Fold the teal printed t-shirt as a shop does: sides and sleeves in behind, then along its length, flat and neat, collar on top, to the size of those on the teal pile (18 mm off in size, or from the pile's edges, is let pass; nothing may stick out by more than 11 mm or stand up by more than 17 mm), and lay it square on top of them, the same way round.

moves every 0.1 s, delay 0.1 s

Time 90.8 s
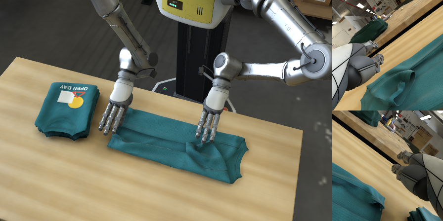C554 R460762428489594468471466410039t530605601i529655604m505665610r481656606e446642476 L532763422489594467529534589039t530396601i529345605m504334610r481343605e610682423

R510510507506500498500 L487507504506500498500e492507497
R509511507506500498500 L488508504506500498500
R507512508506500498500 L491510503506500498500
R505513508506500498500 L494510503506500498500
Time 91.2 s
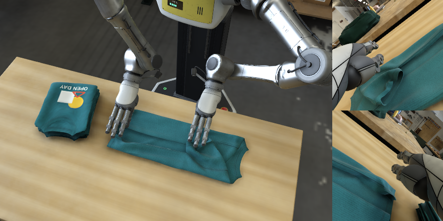C554 R465767431492597477470476408039t530605601i529655604m505665610r481656606e448644475 L527767423492597477530525592039t530396601i529345605m504334610r481343605e606684421

R504514507504500498500 L498512505505501498500
R502515507503500499500 L500513507503501499500
R501515507502500499500 L501514508502500500500
R501514506502500499500e502512496 L502514510502500500500
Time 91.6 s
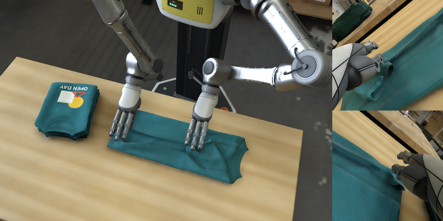C554 R466774434494598483469482406039t530605601i529655604m505665610r481656606e447649473 L527773426494598483531518593039t530396601i529345605m504334610r481343605e605687421

R501514507502500499500 L502513511502500499500e495509499
R502513507 L503513511e495510499
R502514508 L503513511e495512500
R502514509 L503513511e500519503
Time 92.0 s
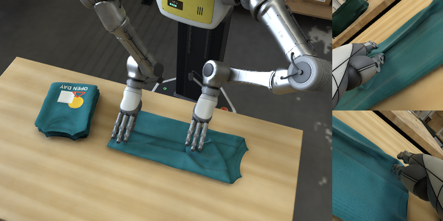C554 R467780436495599485469484406039t530605601i529655604m505665610r481656606e448655471 L528779430495599485531516594039t530396601i529345605m504334610r481343605e604692421

R502511508500500500500e496515497 L503511510e505520504
R501510507e491515499 L503509509e506518505
R501507505e489512500 L502506507
R500505504e488510501 L501504506
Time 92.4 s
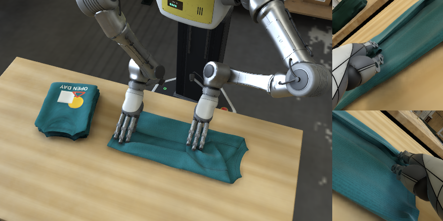C554 R468785439495599485469485406039t530605601i529655604m505665610r481656606e446660471 L529784433495599485531516594039t530396601i529345605m504334610r481343605e605700423

R500502503
hold
Rt500498502 Lm500500499
hold
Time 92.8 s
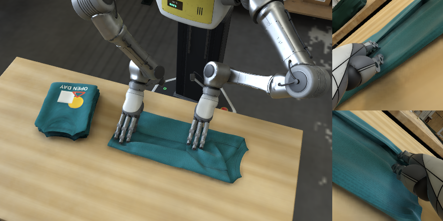C554 R468786439495599485469484406038t531606600i529655604m505666609r481657605e444662471 L530785434495599485531516594039t530396601i529345605m504334610r481343605e605701423

Lm501500498
Rt499498502m500499501 Lm501500499
Rt499498503 Lm501500498
Rm500499502 Lm500500497
hold
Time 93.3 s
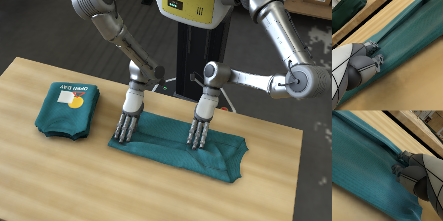C554 R468786439495599485469484406039t531605600i529655604m505666609r481657605e444662471 L530785434495599485531516594038t530396601i529345605m505336613r481343605e605701423

Lm500497492
Rt499497503
Rm499500500 Lm500498498
Lm500497499
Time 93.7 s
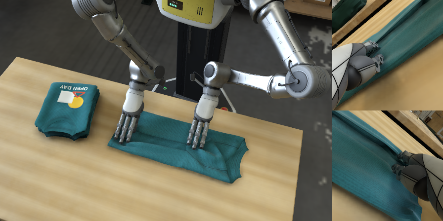C554 R468786439495599485469484406039t531605600i529655604m505666610r481657605e444662471 L530785434495599485531516594040t530396601i529345605m505333605r481343605e605701423

Rt499497503m499500499 Lm500502505
Rm500500499 Lm500502504
Rt499497504m500498501 Lm500503504
R499497502 L499496501m500501502
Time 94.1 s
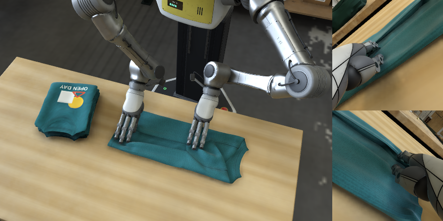C554 R468786439495599485469484406040t530604600i529655604m504666609r481657605e444662471 L530785434495599485531516594040t530396601i529345605m505333608r481343605e605700423

R500493501 L499492501
R500489501 L500489500
R501486500t500501500m500501500 L501487499
R503484498t501502498 L502484497
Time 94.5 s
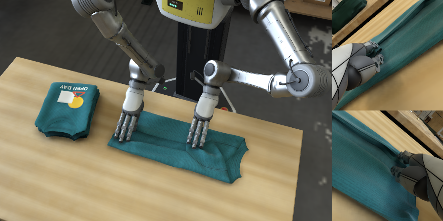C554 R468783439495599485469484406042t530602604i529655604m504665611r481657605e444658472 L530782434495599485531516594039t530396601i529345605m505334610r481343605e607698423

R507484497t501503497 L504484494
R512489495t500501499 L508488490e512482503
R516494493t500501499 L511493488e516481504
R518497492 L513496487
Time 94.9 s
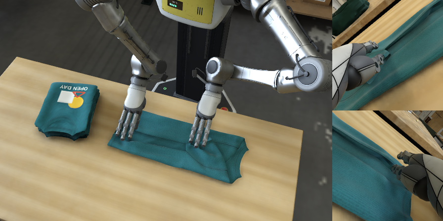C554 R472777437495599485469484406040t530604602i529655604m504666610r481657605e448654472 L532776430495599485531516594039t530396601i529345605m505334610r481343605e612691424

R518497493 L514498488
R518498493500500499500e502507498 L514498488
R517498493e496512498 L514498488500499500500
R514499495e496512498 L511499490
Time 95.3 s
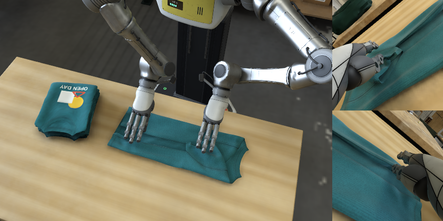C554 R480777434495599486469485406039t531605601i529655604m504666610r481657605e450656471 L539776424495599485531515594039t530396601i529345605m505334610r481343605e620686428

R512499496e495509499 L509499492
R509500497e495510499 L507499494
R506499498e496509499 L505498496
Re496505500
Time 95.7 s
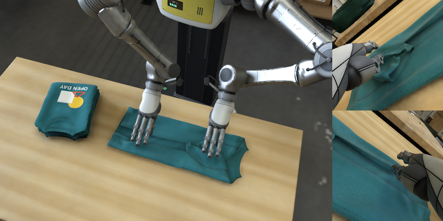C554 R485777431495599486469485406039t531605601i529655604m504666610r481657605e448659470 L542776421495599486530515594039t530396601i529345605m505334610r481343605e624683430

hold
hold
hold
R499501502 L499501502
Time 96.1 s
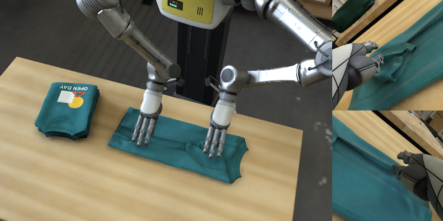C554 R486777431496599486469485406039t531605601i529655604m504666610r481657605e448660470 L543775420495599486530515594039t530396601i529345605m505334610r481343605e624683430

R499502502 L498503503
R499504503 L498505503
R498505504 L498506504
R499507505499500501500 L498507505499501500500
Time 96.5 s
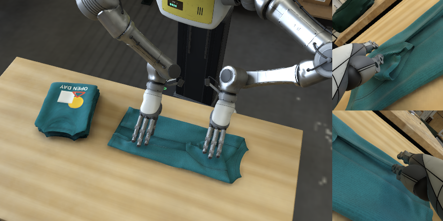C554 R485778432496599486469485406039t531605601i529655604m504666610r481657605e447661470 L542777421495599486530515594039t530396601i529345605m505334610r481343605e623686429

R500509505 L499509506
R500510505e497514498 L500510507e494508497
R500510504e493516499 L500510508
R500509504e491516500 L500508507
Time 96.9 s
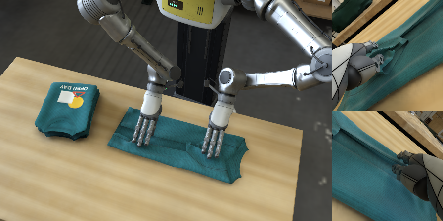C554 R485782433495599485469484406039t531605601i529655604m504666610r481657605e447667469 L542782423495599485531516594039t530396601i529345605m505334610r481343605e621689428

R501507504e493514500 L501507506
R501505503e496510500 L501504505
R500503502 L501502504
R500502502
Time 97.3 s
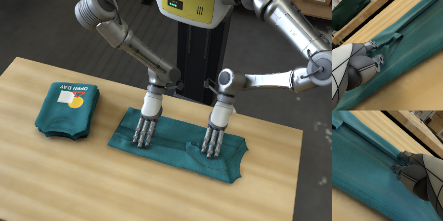C554 R486785434495599485469484406039t531605601i529655604m504666610r481657605e445671469 L542785425495599485531516594039t530395601i529345605m505334610r481343605e621692428

R500500502 L500500501t500500501
Rt500499501
hold
Rm501499501
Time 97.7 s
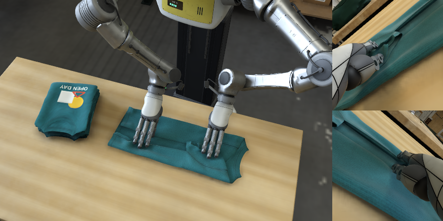C554 R486786434495599485469484406039t531605600i529655604m504666609r481657605e445671469 L542785425495599485531516594038t531395600i529345605m505334610r481343605e621692428

Rm501498501 L500498501
R499496501 L500496501t500501502
R499493501 L499493501
R500489501 L499489500
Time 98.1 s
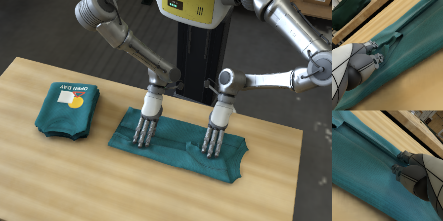C554 R486784434495599485469484406039t530605601i529655604m505664610r481657605e445670469 L542783425495599485531516594040t530396602i529345605m505334610r481343605e621691428

R500486500500500499500m500501500 L499485499t501497496
R499482498 L499482497t500499500
R499479497 L498480494t501496496e502481500
R502481494501500500500 L496482488500499500500t500501501e501482499
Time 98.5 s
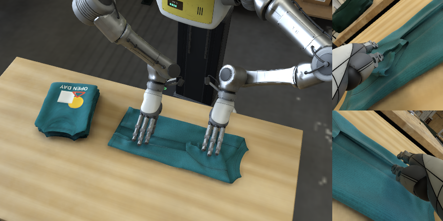C554 R486777433495599485469484406040t530604601i529655604m505666610r481657605e443664471 L542777423495599485531516594038t531394600i529345605m505334610r481343605e623685429

R504484489 L495485484e500484500
R506488486 L496488482
R507491485 L496491481
R507494487 L496495483500500500500
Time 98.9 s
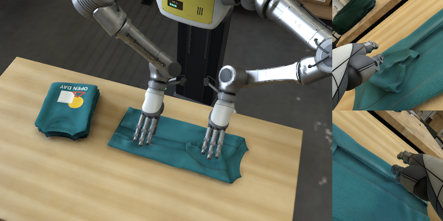C554 R488772428495599486469485406040t530604601i529655604m505666610r481657605e445659471 L540772415495599485530515594039t530396601i529345605m505334610r481343605e623679429

R505495489 L497496486
R503497492 L497497489
R503498495 L498498493
hold
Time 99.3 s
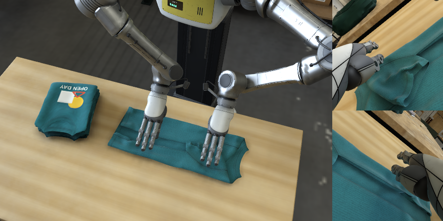C554 R490771423495599486469485406040t530604601i529655604m505666610r481657605e446659471 L539771410495599486530515594039t530396601i529345605m505334610r481343605e623678429

L500498500
hold
R499499501 L499499501
hold
hold
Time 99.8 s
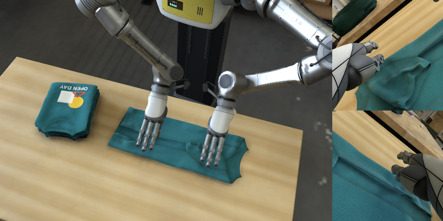C554 R490771423495599486469485406040t530604601i529655604m505666610r481657605e446659471 L539771410495599485530515594039t530396601i529345605m505334610r481343605e623678429

hold
L500500501
hold
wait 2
R501499502500501500500 L501499502500502500500
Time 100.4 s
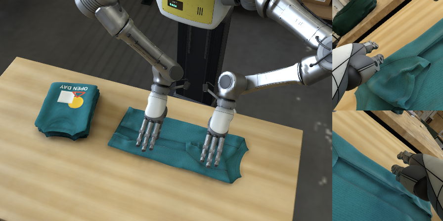C554 R490771423495599486469485406040t530604601i529655604m505666610r481657605e446659471 L539771410495599485530515594039t530396601i529345605m505334610r481343605e623678429

R503499503500502500500 L504499502500504500500
R504499504499503500500 L506499501500505500500
R505499505499504500500 L508499501500507500500e511492507
R506500506500505500500 L510499502500509500500
